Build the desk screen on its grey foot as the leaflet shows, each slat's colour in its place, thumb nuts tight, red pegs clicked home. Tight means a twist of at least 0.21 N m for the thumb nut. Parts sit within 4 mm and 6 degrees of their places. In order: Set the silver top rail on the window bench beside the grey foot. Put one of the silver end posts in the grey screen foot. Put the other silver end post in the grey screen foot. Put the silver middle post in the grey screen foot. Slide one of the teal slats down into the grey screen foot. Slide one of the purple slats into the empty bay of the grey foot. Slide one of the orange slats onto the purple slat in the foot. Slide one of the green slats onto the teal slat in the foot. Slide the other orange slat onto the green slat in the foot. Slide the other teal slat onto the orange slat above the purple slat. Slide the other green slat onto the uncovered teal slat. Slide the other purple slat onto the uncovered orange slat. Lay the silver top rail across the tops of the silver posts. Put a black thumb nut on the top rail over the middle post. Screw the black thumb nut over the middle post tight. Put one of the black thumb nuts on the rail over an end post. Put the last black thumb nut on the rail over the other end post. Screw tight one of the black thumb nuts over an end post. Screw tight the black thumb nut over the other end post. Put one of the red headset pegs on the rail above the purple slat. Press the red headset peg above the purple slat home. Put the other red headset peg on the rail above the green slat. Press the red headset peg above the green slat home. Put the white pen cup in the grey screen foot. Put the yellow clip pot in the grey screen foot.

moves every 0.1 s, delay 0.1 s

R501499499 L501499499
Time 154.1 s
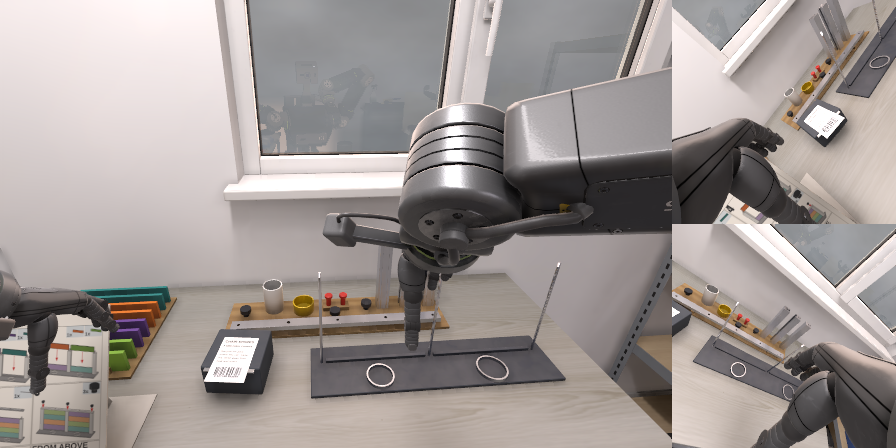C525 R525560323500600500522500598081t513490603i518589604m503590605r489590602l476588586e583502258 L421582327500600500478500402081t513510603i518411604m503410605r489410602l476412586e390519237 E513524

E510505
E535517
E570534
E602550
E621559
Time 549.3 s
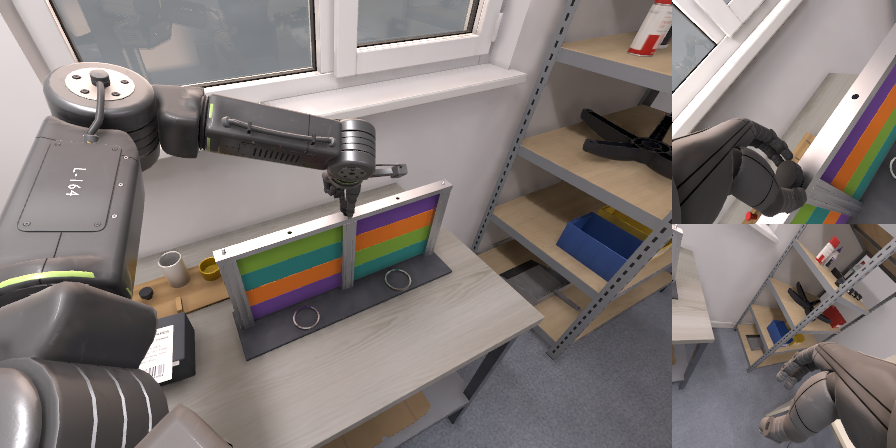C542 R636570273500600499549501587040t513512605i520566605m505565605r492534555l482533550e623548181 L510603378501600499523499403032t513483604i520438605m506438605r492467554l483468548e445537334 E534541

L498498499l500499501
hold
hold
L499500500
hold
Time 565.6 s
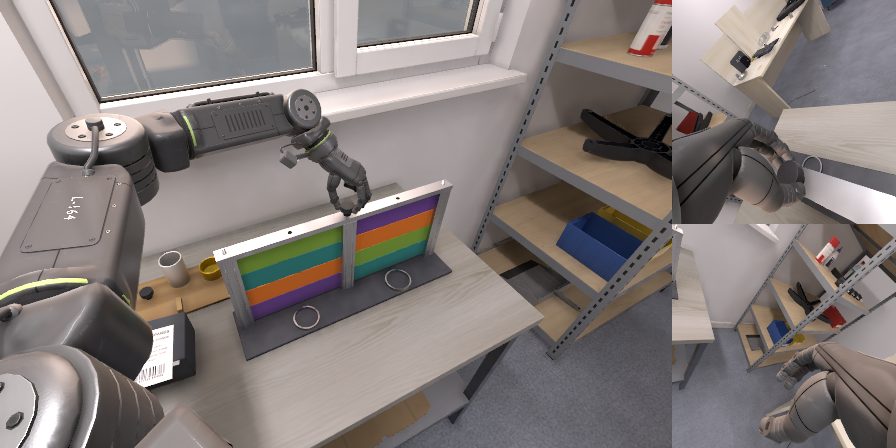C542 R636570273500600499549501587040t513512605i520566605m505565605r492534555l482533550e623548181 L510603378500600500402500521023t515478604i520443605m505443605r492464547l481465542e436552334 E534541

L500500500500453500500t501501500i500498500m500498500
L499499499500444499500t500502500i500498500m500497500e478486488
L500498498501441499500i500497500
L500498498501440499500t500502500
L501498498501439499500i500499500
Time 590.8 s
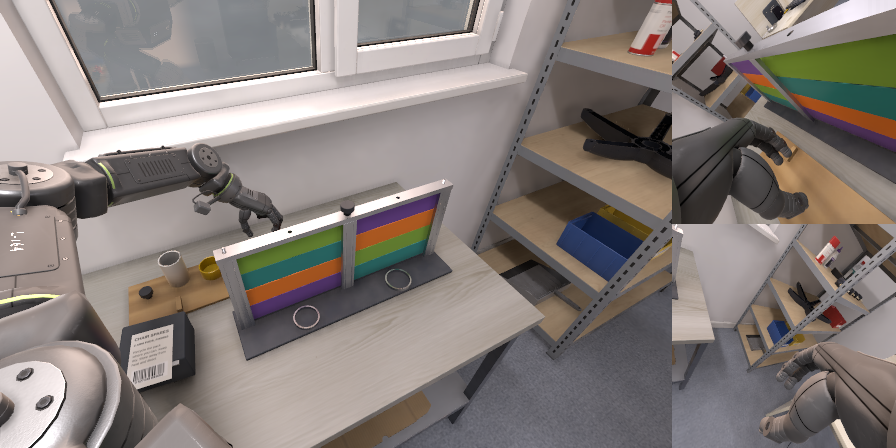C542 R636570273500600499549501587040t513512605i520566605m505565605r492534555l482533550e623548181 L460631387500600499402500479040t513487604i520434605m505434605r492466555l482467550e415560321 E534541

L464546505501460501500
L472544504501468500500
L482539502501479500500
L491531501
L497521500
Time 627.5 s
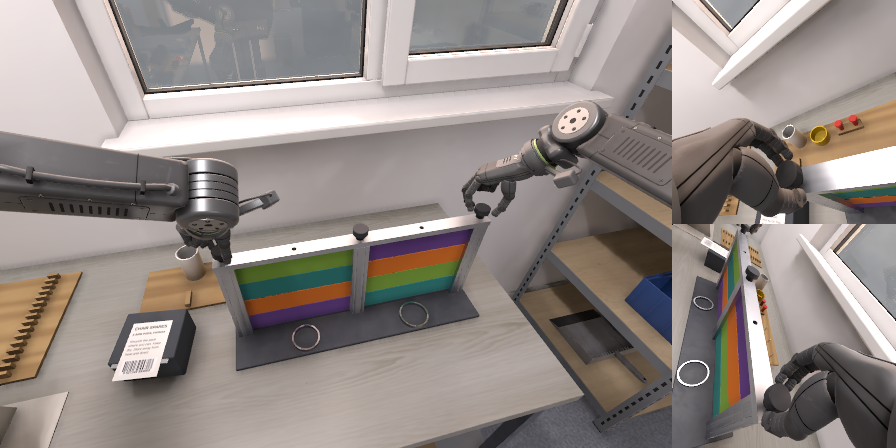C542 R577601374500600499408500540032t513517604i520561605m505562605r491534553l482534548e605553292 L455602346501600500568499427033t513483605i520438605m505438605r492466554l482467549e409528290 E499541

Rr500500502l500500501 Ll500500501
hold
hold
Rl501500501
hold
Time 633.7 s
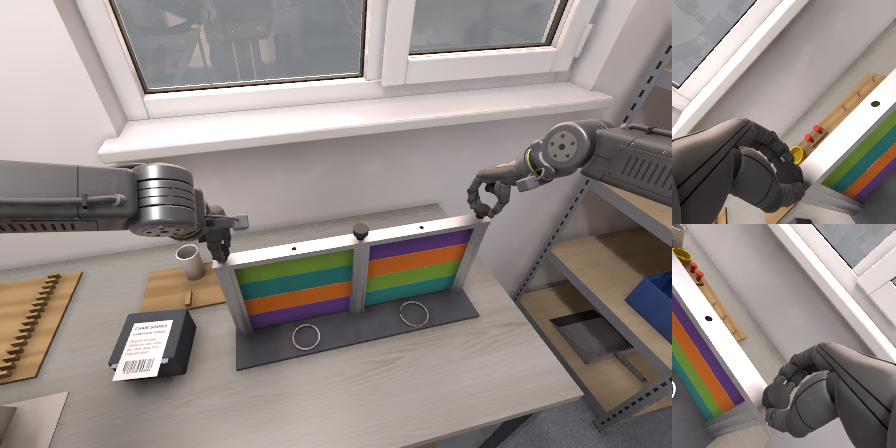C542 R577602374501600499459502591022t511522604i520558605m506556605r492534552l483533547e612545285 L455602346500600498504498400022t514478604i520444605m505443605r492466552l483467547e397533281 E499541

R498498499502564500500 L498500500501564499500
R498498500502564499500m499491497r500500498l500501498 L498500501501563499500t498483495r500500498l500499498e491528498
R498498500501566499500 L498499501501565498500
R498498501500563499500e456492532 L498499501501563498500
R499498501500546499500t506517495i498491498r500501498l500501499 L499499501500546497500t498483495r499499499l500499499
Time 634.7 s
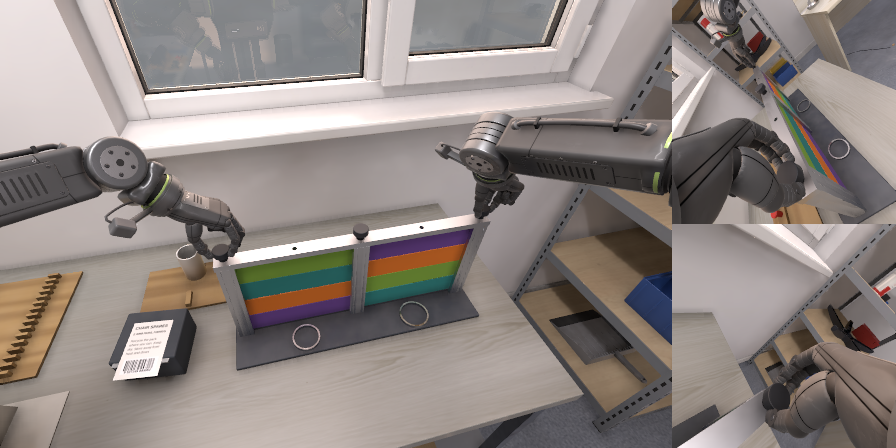C542 R577602374499600500579500562022t511522604i520557605m505555605r492535548l482535543e597537296 L455602346500600500404500472022t515478604i520444605m505443605r491466548l482466543e392547280 E499541

Rt506515496i499493498m500494498 Lt496484495i499507498m500507498
R499499501500495500500t503507498i499497499m500497499 L499499501500495500500t498492498i499503499m500504499
R499499501500486500500t500499500i500500501m500500499 L499499501500487500500t501500500i500499500m500501500r500501501l500501501
R499499501500471500500i500501500m500501500 L499500501500472501500t501501500m500499500
R499499500500456500500t500499500i500502500m500502500e526501481 L499500501500456501500t500502500i500498500m500498500
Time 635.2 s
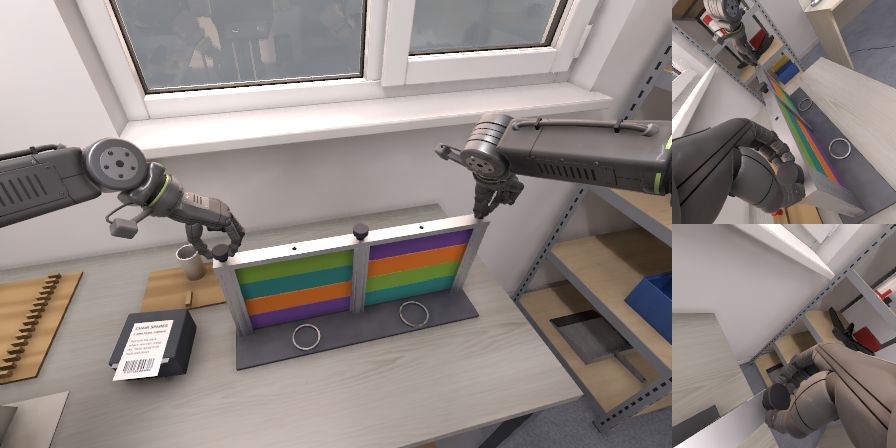C542 R577602374500600500576500565023t511521604i520558605m505556605r491535547l482535543e598537295 L455602346500600500405500468023t514479605i520444605m505443605r492465547l482465543e391547280 E499541

R500499499500445500500t500499500i500503499m500502500 L500500499501445500500t500502500i500498500m500497500
R501498498500440500500t500498500i500504500m500503500 L501499498501440500500t500503500i500498500m500497500e499483494
R501499498500438500500t500497500m500503500 L502498497501439499500i500498500
R502499499501437500500t500498500i500501500 L501498499501438499500
R501499500501437500500m500502500r500500502l500500501 L501497501502436499500
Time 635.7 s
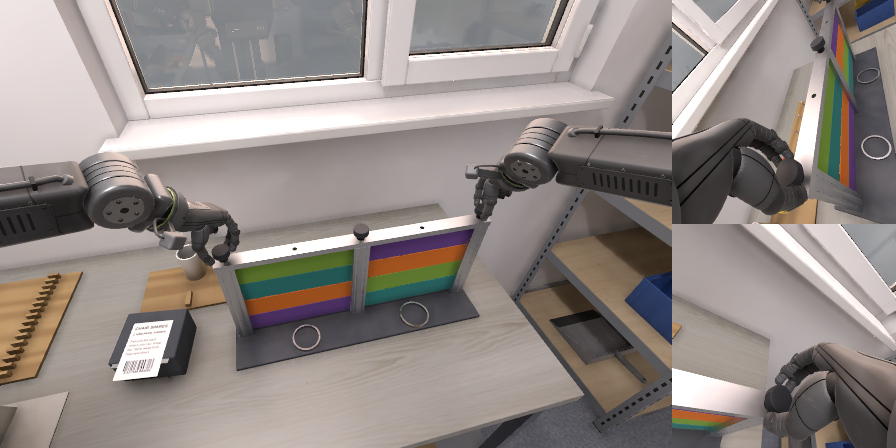C542 R576602374500600499512501599030t511517604i520561605m505560605r491535547l482535543e609539286 L455602345499600498451498413030t515482605i521440605m505439605r492466548l482466543e390541276 E499541

R501499500501436501500t501500500r500499503l501498503 L500498502502435500500t499501500r500500502l501501503e530486530
R501499500501434501500r501498504l500498504 L500498501502434501500t498500500r500499504l500501503e542475535
R501499500501432502500m501500500r500499505l500499502 L500499500501433501500r500500504e558461537
R500499500501432502500l500500501 L500499499500432501500m500499500l501501503e569453534
R498499498501447502500r500501503l500500501 L499498499501448501500r500500502e559461524
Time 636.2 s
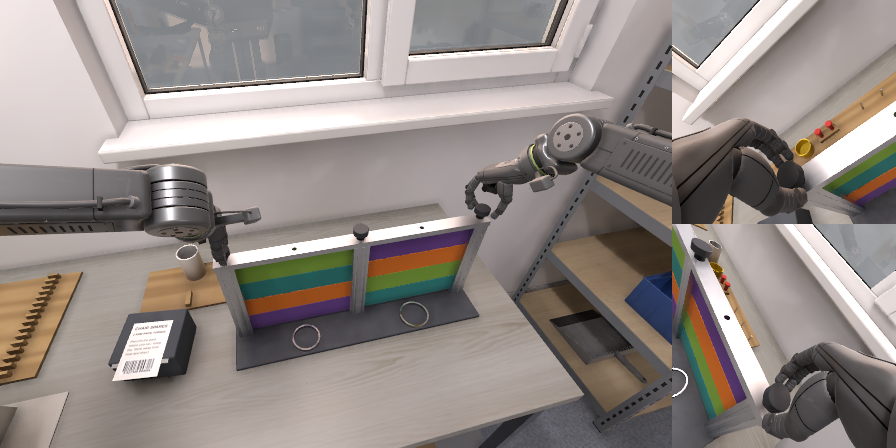C542 R577602374501600499428502569032t512516604i520561605m505561605r492533552l482533547e610550288 L455602346501600499540499409032t513483605i521439605m505439605r492465551l482467546e402533287 E499541

Rr500500502 L499497499501469502500r500500502l501501502
R497498497501488500500l500500501
Rr500500501l500500501 Lr500500502l500500501
Rl500500501
Rl500500501 Ll500500501
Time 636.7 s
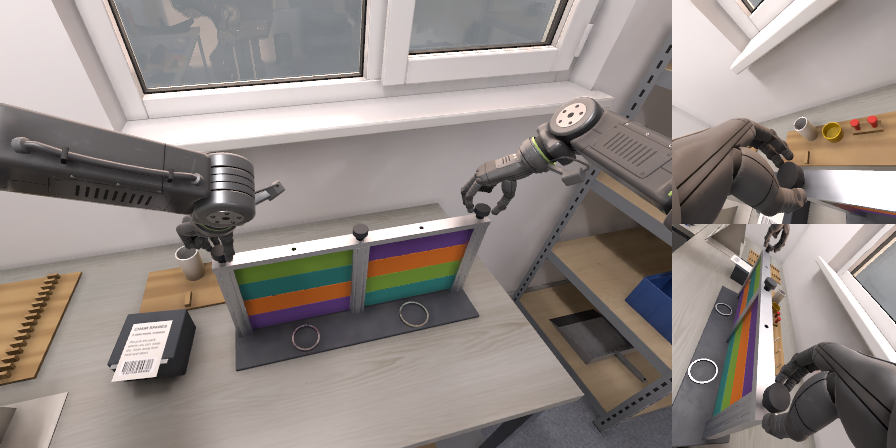C542 R577602374500600500404500529032t512516604i520561605m506561605r492534555l482533548e600554296 L455601346499600501577501436032t513483605i521439605m505438605r492466554l482468549e417523292 E499541

R500500499l501500502
Rt500502500i500499500m500498500 Lt500498500i499502500m500501500
R500499498500502500500t500505500i500496500m500495500 L499500499500502499500t500494500i499505500m500505500
R499499498500504500500m500495500 L499499499500504499500e502497499
R499499498500508500500t500505500i500496500m500496500 L499499499500507500500t499498500i500504500m500505500e500495497
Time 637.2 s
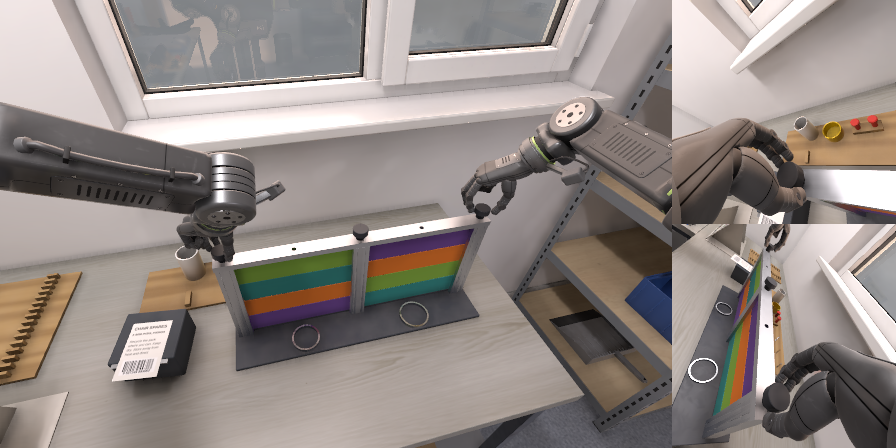C542 R577602374500600500404500529029t512518604i520560605m506560605r492534555l482533550e600554296 L455602346499600500577501436029t513481605i520441605m505439605r492466555l482468550e417523292 E499541

R499499498500512500500t501502500i500499500m500499500 L499499499500511500500t500496499i500501500m501500500
R500499498500528500500t501509498i500497499m499496498r500500498l500500499 L499500499500527500500t500490497i500503499m500502499r500500499l500499499
R500499498500546499500t502516495i499494498m499493497l500500498e530485474 L499500499499546500500t500486496i499504498m500504498r500500497l501500498e461512480
R499499498500560500500t502517495i499492498m499492497r500500497 L499500498500560500500t500486496i499505498e444530473
R498498498501565501500t502516495i498490497m500491497l501500498 L498499498500565500500t500485496m500505498l501500498e439544469
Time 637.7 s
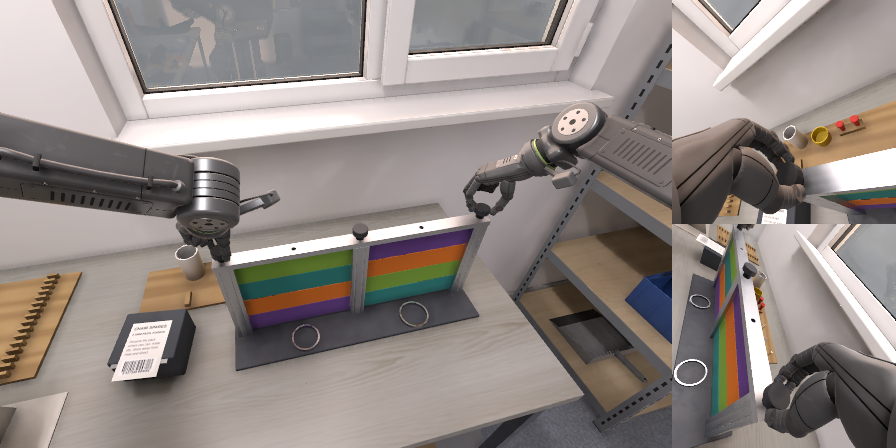C542 R577602374501600499417501555023t512522604i520559605m505557605r492534554l482533549e607552290 L455601346500600499557500417023t514479604i520444605m505443605r492466554l482467549e411522288 E499541

R497498498501565501500t502515496i498489498r500500498l501500498 L497499499501566499500t500484496i500506499m500507498r500500498l500500498
R497499499501565501500r500500498e497475497 L497500500500565499500m500507497r500500498e460537472
R498498499501564500500r500500498l500500498 L497500500501565499500t498484495r500500498l500500498
R498499500502564500500 L497500500501563499500r500500498
R499498500501564499500t505516495r500500498l500500498 L498499501501563499500e492525498
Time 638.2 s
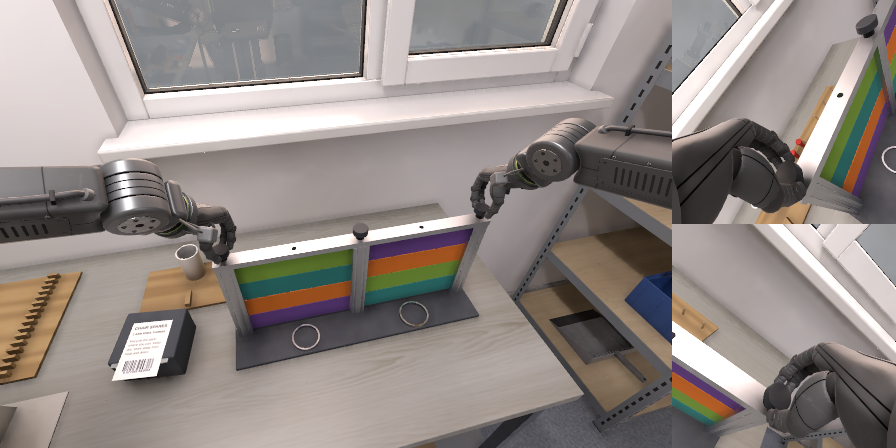C542 R577602374499600498495502600022t510522604i520558605m505556605r492534551l483533546e611541285 L455602346499600498467498406022t515478604i520444605m505443604r492466551l482467546e392537277 E499541

R499499500501566499500 L498499502501565499500i499507498m500507498r500500498l500499498
R499498500500564499500e456491532 L499499502501563498500
R498498500501546498500t504517495i499491498m500493498r500501498l500501499 L499499501501546497500
R499498501500525498500 Lt496485496r500499499l500499499
hold
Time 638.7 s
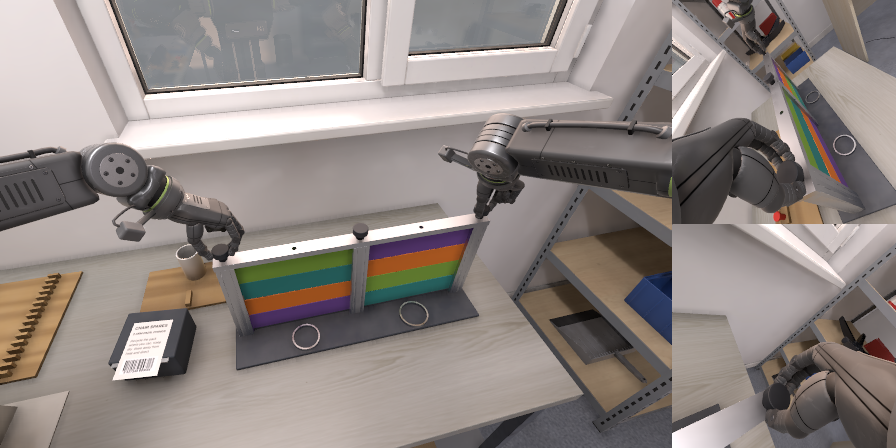C542 R577602374499600500574501567022t511522604i520557605m505555605r492534549l482533544e598537295 L455602346499600500406499465022t516477604i521444605m505443604r492466549l482466544e391547280 E499541

hold
R499499500t506516496i499493498r499501499l500501499 L500499501500501500500
R499499500500500500500t506515496i499494498m500494498 Lt496485495r499499499l500499500
Rt506514496m500495498
Rt505513497i499495498
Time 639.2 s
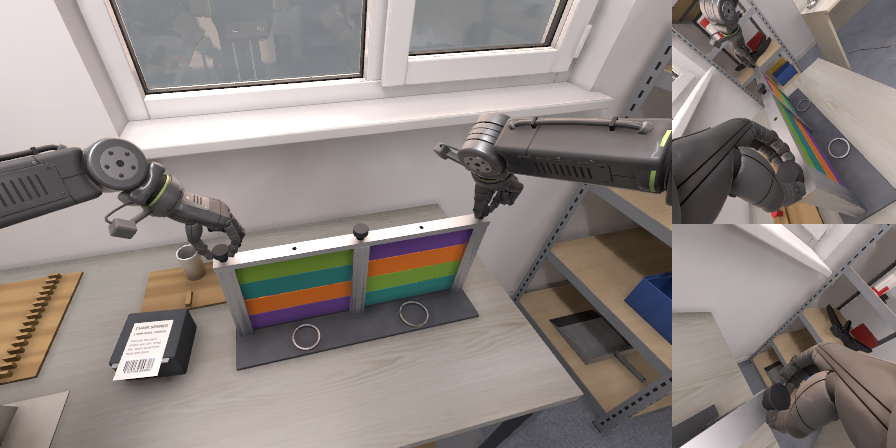C542 R577602374500600500579500561022t511522604i520557605m505555605r491535547l482535543e596537296 L455602346500600500404500472022t515478604i521444605m505443605r492465548l482466543e392548280 E499541

R499499501500495500500t502506499i499497499m500498499 L500499501500494500500t498493498i499503499m500503499
R499499501500487500500t499500500i500500501m500499500 L499499501500486500500t500500501i500499500m500499500r501501500l500501500
R499499501500472500500t500499500i500501500m500501500 L499499501500471500500t500501500
R500499500500456500500t500499500i500502500m500502500e527502481 L499500501500456500500t500501500i500498500m500498500
R500499499500444500500t501499500i500502500m500502500 L500500500500445500500t500502500i500498500m500498500
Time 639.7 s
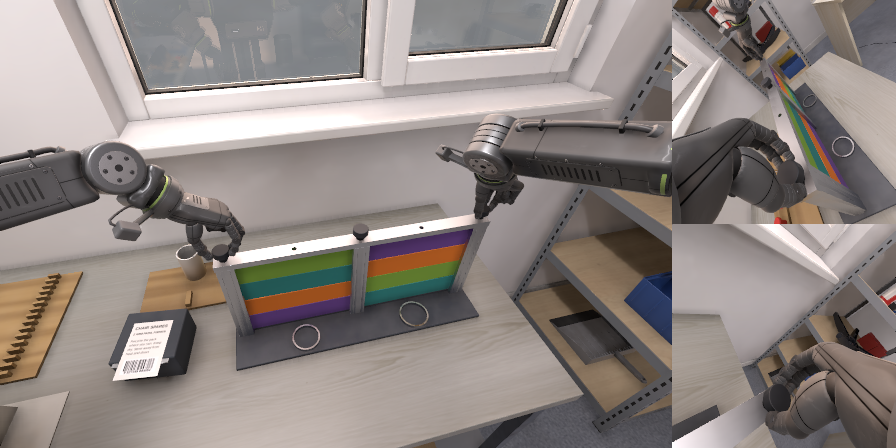C542 R577602374499600500571500571025t510519604i520558606m505556606r491535547l482535543e599537294 L455602346499600500409499459025t516479605i521442605m505441605r492465547l481465543e391547279 E499541

R501499498500438500500t501498500i500504500m500503500 L501499498500439500500t500502500i500498500m500497500e499486495
R501499498500436500500t500497500m500503500 L502498498501437499500m500499500
R502499498501436500500 L502497500502436499500
R501498500501436500500t500499500m500502500r500500502l500500502 L501498501502436500500t499502500r500500502l501501502
R501498500501435501500t501500500r500499503l500498504 L500498501502435500500t498501500i499499500m500499500r500501505l501501504e531486531
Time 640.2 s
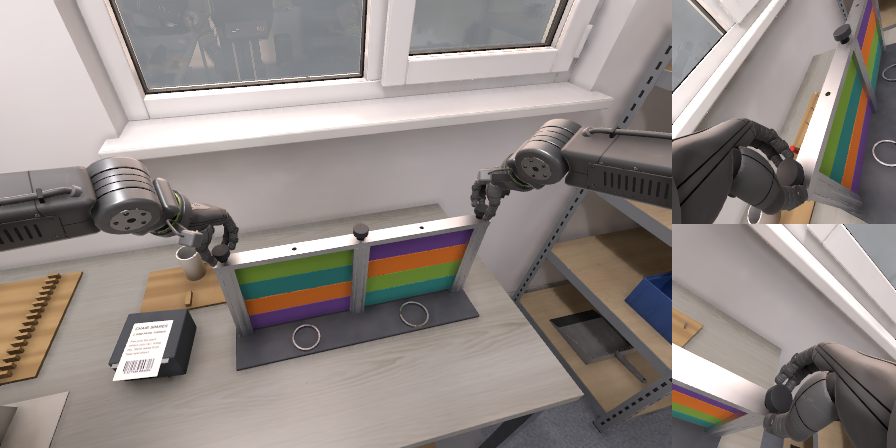C542 R576602374500600498493502600032t511516604i520562605m505560606r491535547l482535543e611541285 L455602346499600498469498405030t515482605i521439605m505439605r492465547l481466543e390541277 E499541

R501499501501434501500r501498504l500499503 L500499501501434500500t498501500r499500504e545471536
R500499500501432502500r500499505l501498504 L501499500501432501500r499501503e559456537
R500499499501433502500t501501500m501500500l501499503 L500499500500433501500r500500502l500500501e570450534
R498499498501449502500r500500503l501499503 L499498499501450502500t499500500r500500502l500500501e557462523
R498499498501471502500 L498497499501471502500r500500502l500500501
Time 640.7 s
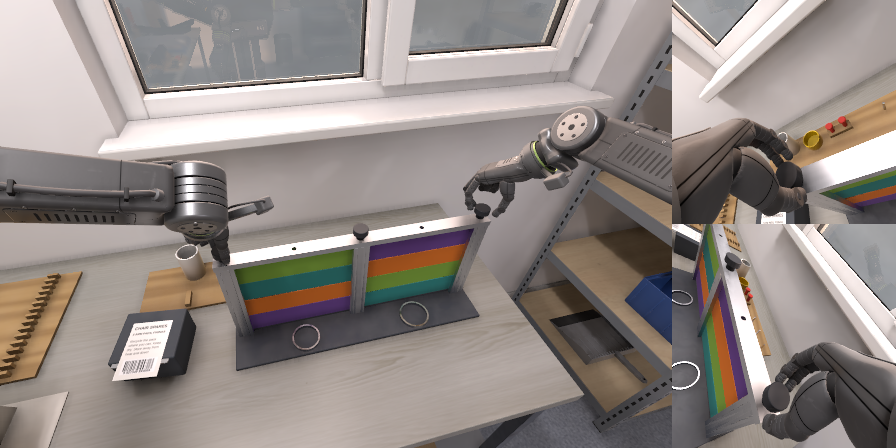C542 R577602374501600499415501553033t512516604i520562605m505562606r492534553l482533548e606552291 L455602346501600499559499419032t514483605i520438605m505438605r492466552l482467547e408529290 E499541

Rr500500502l500500501 Lr500500502l500500501
R498498497 Ll500500501
Lm500500501l500500501
R499500498500500499500 Lr500500501l500500501
Ll500500501
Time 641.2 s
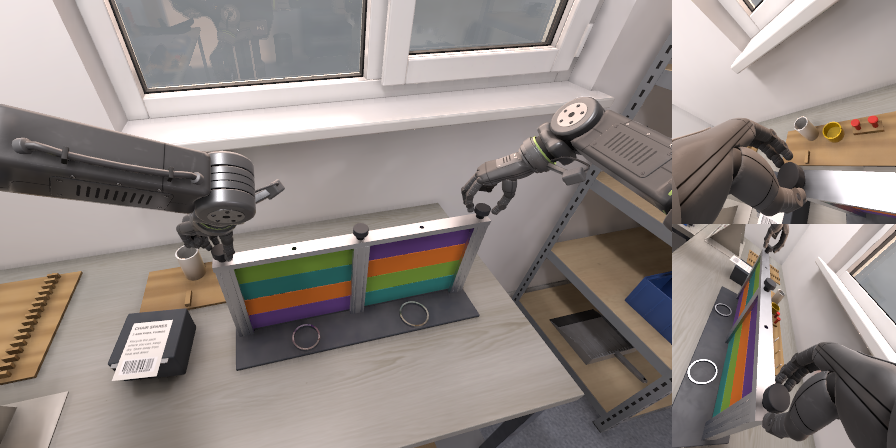C542 R577601374499600500404499529032t512517604i520562605m506561606r492534555l482533550e600554296 L455601346500600501577501437032t513483605i520438605m505438605r492466555l482467548e417524292 E499541

hold
R499498498500501500500t500505500i500495500m500494500 L499500499500501500500t500494500i500504500m500505500l501500501
R499498498500503500500 L499499498500503500500m500506500e502496499
R499498498500506500500i500495500 L499499499500506500500t500497500i500504500e501494498
R499499498500510500500i500499500m500498499 L499499499500510500500t500497499i499500500m500501499
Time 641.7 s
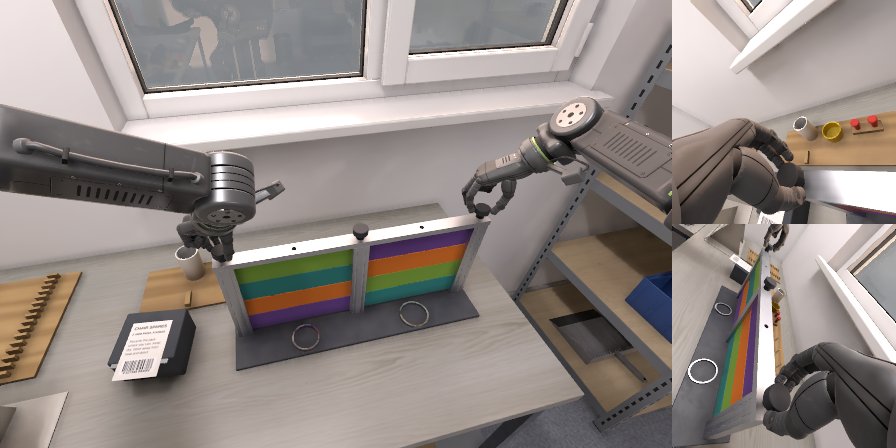C542 R577601374500600500405500530026t512520605i520559605m506558606r492534555l482533550e600554295 L455601346499600500577501436027t513481605i520441605m505442606r492466555l482467550e416523292 E499541

R500499498500520500500t501509498i499496499m499495498r500500499l500500499 L499500499500520500500t500491497i500502499m500503498r500500499l500500499
R500499499500539499500t502516496i499493498m499492497r500500497l501500498 L499500499499539499500t500483495i499505498m500506497r500500497l500500498
R500499499500555499500t503517495i499492498m499492497e530480472 L499500498499555499500t500480494i499507498m500507497e450523475
R499499498501564500500t502517495i499490498m500490497l501500498 L499499499500563499500l500500498e439541470
R498499498502565501500i499489497r500500498l501500498 L498499499501565500500t499483495r500500498l500500498e443545468
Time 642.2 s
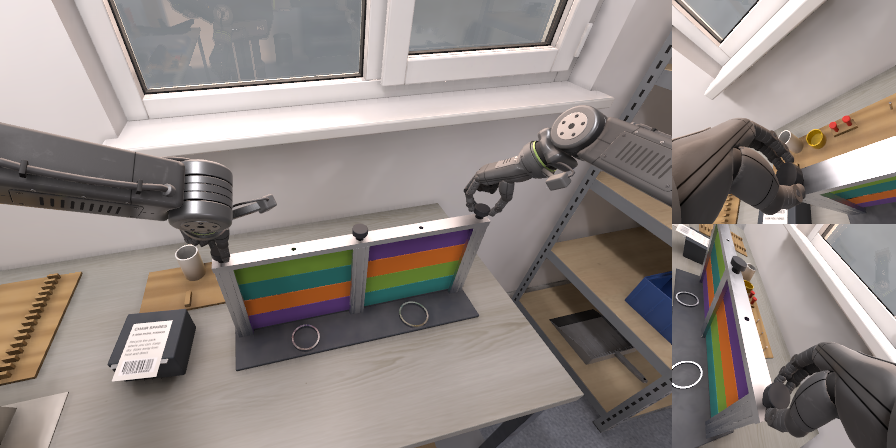C542 R577602374501600499423502564022t512523604i520558605m505556605r492534553l482533548e608551289 L455602346500600499547499412022t514479604i519445604m505443605r492466553l482467548e408524287 E499541

R497499498501564501500r500500498e501472493 L497499500501565500500m500509497r500500498
R498499499501564501500r500500498l500500498 L497500500501565500500i500505499r500500498l501499498
R498499499501564500500 L497500500501564499500m500508498r500500498
R499499500501564500500t505516496i498491498r500500498l500500498 L497499501501562499500e487526493
R499499500501565499500 L497499502501563498500t497484495r500500498l500500498e493537503
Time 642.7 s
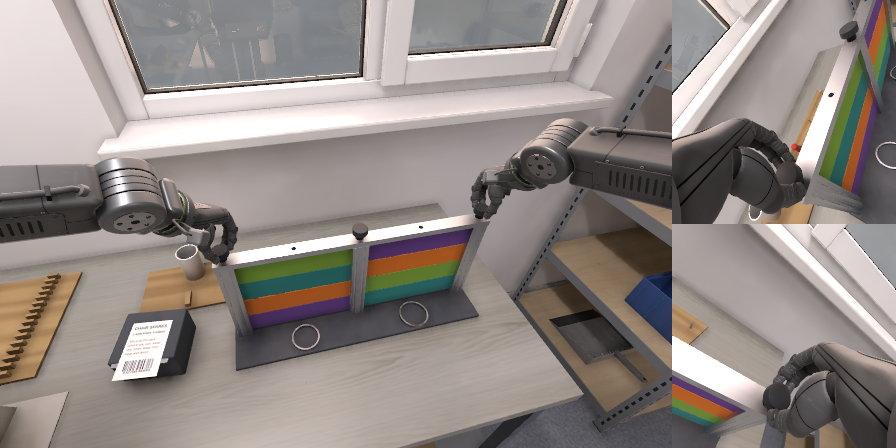C542 R577602374499600499505501600021t510523604i521557605m505556605r492533551l482533546e610540286 L455602346498600498457498410022t515478604i520444604m505443604r492466551l483466545e391536277 E499541

R499499500500567499500t505515496i498492498m500492497r500501498l500501498 L497499502501565498500
R498499500500554499500t504514496i498493498m500493497e461494527 L498499502501554497500
R498499500500533499500t504513497i498494499m500495498 L499499501501533497500t496484495r499499499l500499499
Rt504512497i499495499m500496498r500501499l500501499 L500499501
Rm500495498
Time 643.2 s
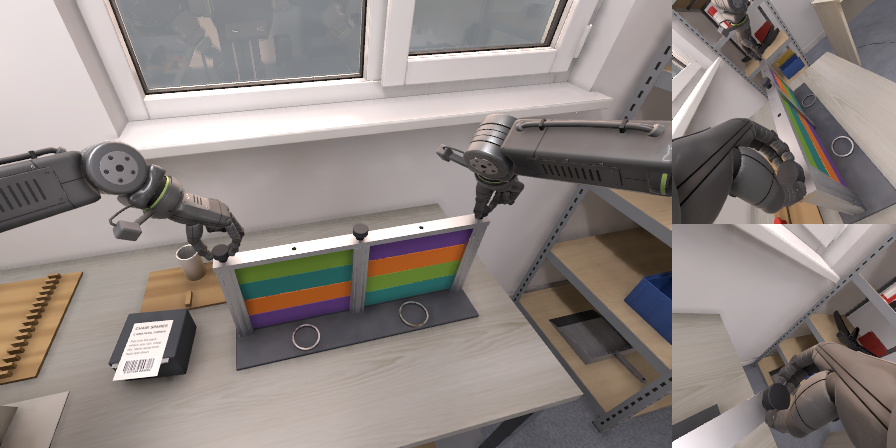C542 R577602374499600500576501565022t511521604i520557605m505555605r492534548l482534543e597537295 L455602346500600500405500468022t516478604i520443605m506443605r492466549l482466544e391549280 E499541

L500499501500501500500t494484495i499507498r500499499
Rt505513497i499494498r499501499l500501500
hold
R499499501500497499500t503509498i499496499m500496499r500501500 L499499502500497500500t496490497i499504499m500505498
R499499501500490499500t501502500i500499500m500499500r501500500l500499500 L499499502500490500500t500497500i500501500m500501500
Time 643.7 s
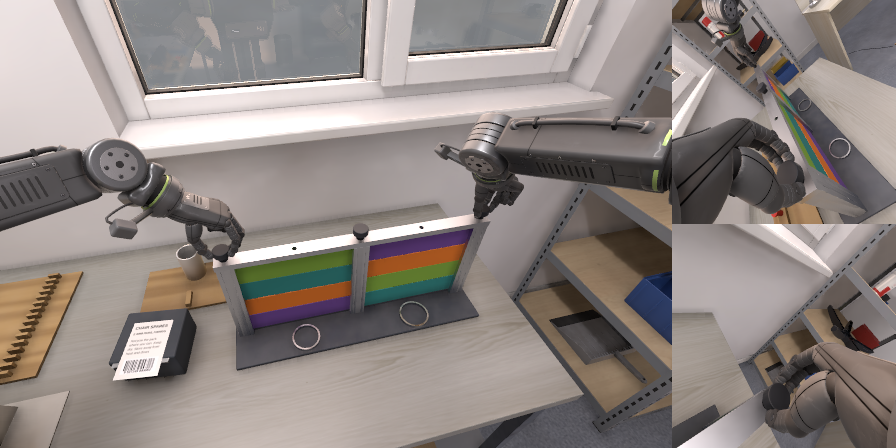C542 R577602374499600500578500562022t511521604i520557605m505556605r491536547l482535543e596536296 L455602346500600500404500471022t515478604i520444604m506443605r492465548l482465543e391549280 E499541

R499499501500478500500t500499500i500501500m500501500 L499499502500478501500t501500500i500499500m500499500
R499499500499461500500t500499500i500502500m500502500r500499500 L499500501500461501500t500501500i500498500m500499500
R499499499499447500500t500499500i500503500m500502500e536514476 L500500500500447500500t500502500i500498500m500498500e495478488
R500499498500439500500t500498500m500503500 L501499498501439500500t499502500i500498500m500497500
R502499497501436500500t500497499i500503500m500504499 L502498497501437499500
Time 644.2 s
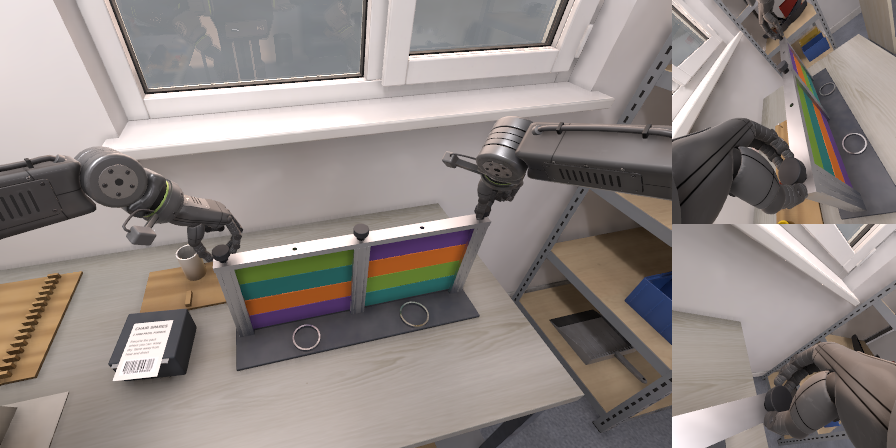C542 R577602374500600499550501586027t511519605i520559605m505558606r492535547l481534543e604538291 L455602346498600499422498438027t516480604i521441605m506442605r492465548l482465543e390545276 E499541

R502499498501435501500 L502497498501436499500
R502499499501434501500t500499500m500502500r500499502l501499503 L501498500502435499500t499501500i499500500m500499500r500501504l500501501e520489521
R501499501501433501500t501500500r500499505 L500498501502433500500t498501500i499500500r500501503l500502505
R501498501501432501500l501499505 L500499501501431500500i499499500r500501506l500501504e543475536
R500499500501430501500 L501499500501431501500t498501500l500501502e558460538
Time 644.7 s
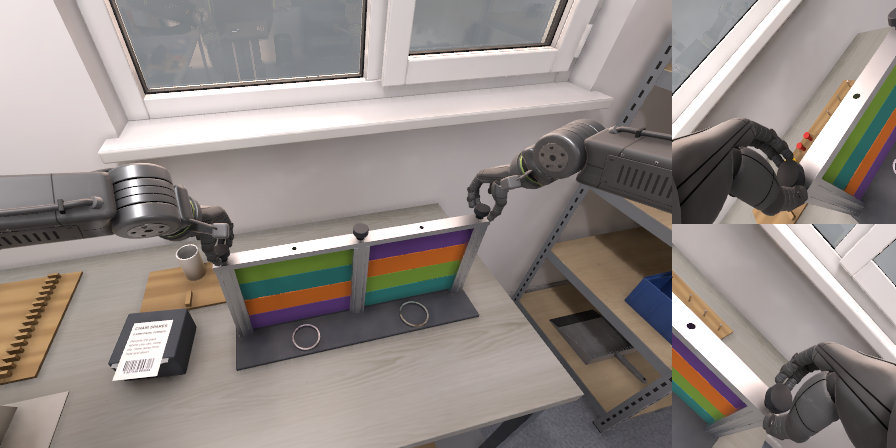C542 R577602374501600499460502592033t511516604i520562605m505562605r492534549l482533545e613546285 L455602346500600499502499400030t515482604i520440605m506439605r492466550l482466544e394539281 E499541

R499499499501431502500r500500502l500500503e458520538 L501499499500432501500r500500504l500500501e571450535
R498499498501447502500r500500502l500500502 L500497499501448502500r500500502l500500501e561460525
R498498498501469502500 L499497499501469502500
Rr500500502l500500501 Ll500500501
R498498497l500500501 Ll500500501
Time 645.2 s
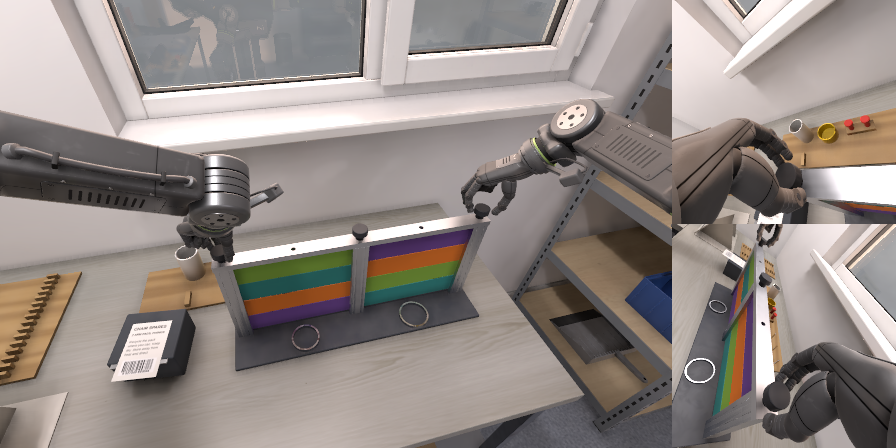C542 R576602374499600500405499532033t512517604i520562605m505562605r492534554l482533549e601554295 L455602346500600500575500434032t513483604i520439605m506439605r492466555l482467548e415524291 E499541

Ll500500501
hold
Lr500500501l501500501
Rt501501500i500498500m500498500 Lt499498500m500502500
R499499498500502500500t501504500i500495500m500495500 L499499498500502500500t499495500i500504500m500505500e501499500
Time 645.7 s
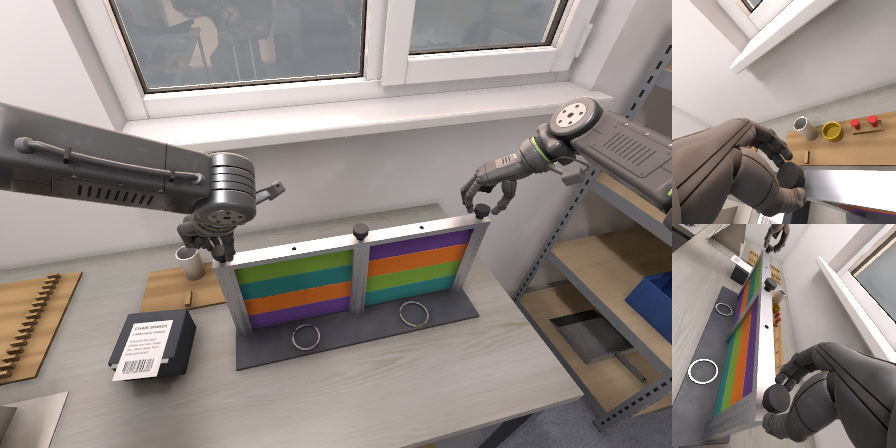C542 R577602374500600500404500529033t512517604i520562605m505562605r492534555l482533550e600554296 L455602346499600500577501436032t513483604i520439605m506439605r492466555l482467549e417523292 E499541

R499499498500504500500i500495500m500495500 L499499498500504500500e502495498
R499499498500508500500t500504500i500495500m500495500 L499499498500507500500t500498500m500504500e499495497
R499499498500512500500t500503500i500499500 L499500499500511500500t500501500i500503501m500501500
R500499498500527499500t500504499i499497499m500497499 L499500499500527499500t500494499i500501500m499503499r500500499
R500499498500546499500t501510498i499494499m500494498r500500498l500500498 L499500499499546499500t500486497i500503499m499506498r500500497l500500498e461512480
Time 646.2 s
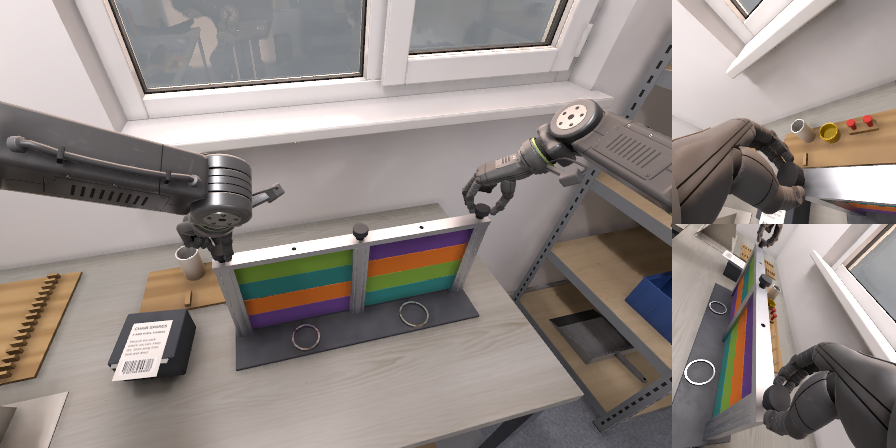C542 R576602374500600500407500536025t512520604i520558606m505557606r492534555l482533550e602554294 L455602346499600500572501431026t513481605i520443605m506442606r492466556l482467550e417522291 E499541

R500499498500559499500t503517495i499491497m499492496l501500498 L500500498499560500500t501479494i499506498m499509497e444530473
R499498498501564500500r500500497 L499499498500565500500t500481494m500508497e439544469
R498499498502565501500i498488497m499490497l501501498 L498499499501565500500t499482494i499506498m500510496r500500498l500500498e447545469
R498499498502564501500t502515496m500491497r500500498 L497499500501564499500t499483495i499507498r500500498e459537471
R498498499502564501500r500500498l500500498e488479507 L497500500501564499500r500500498l501500498
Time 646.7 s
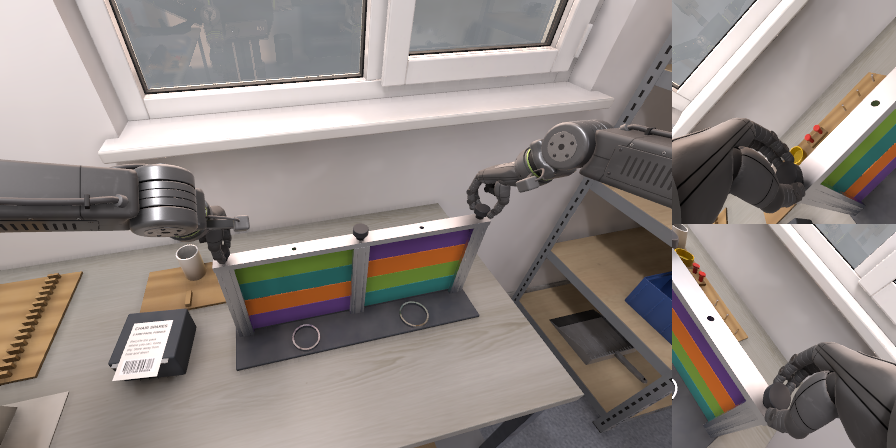C542 R577602374501600498458502591022t512522604i521557605m505556605r492534552l483533548e612545285 L456602346499600498504498400022t515478604i520444605m505443605r492466553l482467547e397533282 E499541

R499499499501564500500r500500498l500500498 L497499500501564499500t498482495i499506499r500500498l501499498
R499499500501565500500 L498499501501564499500e491527497
R499499500501566499500t504516496r500500498l500500498 L498499501501565499500t497482495m500509497r500500498l500500498
R499498500501562499500e457490531 L498499501501561498500
R499498500500544498500 L499499501501544497500t496482494r500499498l500500498
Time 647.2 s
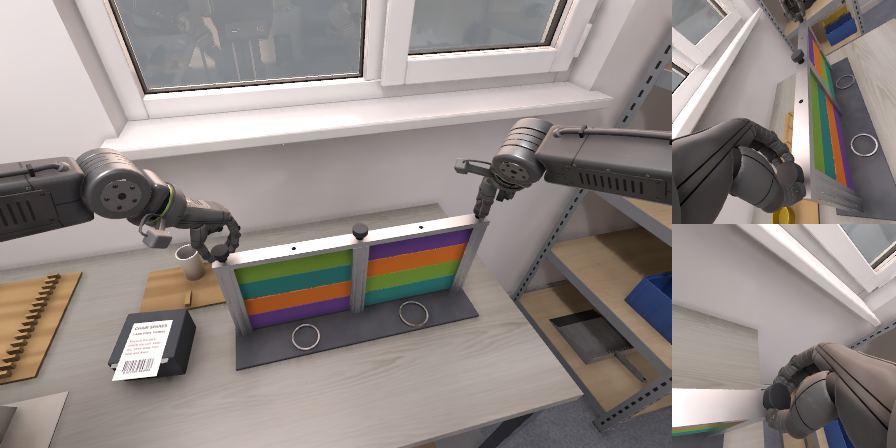C542 R577602374498600499547501588022t512522604i520557605m505556605r492534550l482534545e604538290 L455602346498600499423497437022t515478605i520444605m505444605r492466550l483466545e390543277 E499541

R499498500500524498500r499501498l500501499
Lt495483495
hold
Lt494483495r499499499l500499500
R499499499500500500500t504515496i499491498m500493498r500501500 Lt494484495
